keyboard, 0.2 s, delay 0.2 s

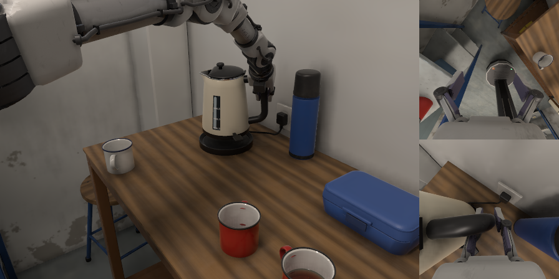R 158 357 1044, 18 77 61, 95 3 -31, 24. L -626 151 1073, 0 100 0, 98 0 -20, 96. Camera 528, -2 43 90, 100 4 0

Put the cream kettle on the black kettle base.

R> w1 x24
